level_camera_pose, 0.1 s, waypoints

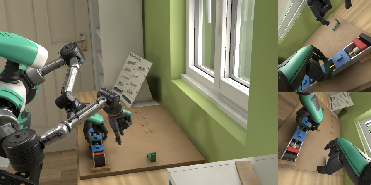R -92 547 1198, 16 99 -1, 8 0 100, 41, tips 15 9 125, 15 85 126, 6 44 74, -10 40 66, -21 39 59. L -201 607 1314, 3 99 13, -98 6 -17, 32, tips 16 -13 124, 16 -75 125, 6 -45 62, -11 -43 56, -22 -42 51. Base. Camera 686, -1 30 96, 100 4 0
R477637549516599499508500600041t500500500i500500500m500500500r500500500l500500500 L450652579503599513402506483032t500500500i500500500m500500500r500500500l500500500 B500500500

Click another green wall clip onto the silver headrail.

R477637550516599499508500600042 L450650579503599513402506483017t501478497i502521495m500501501l501501500
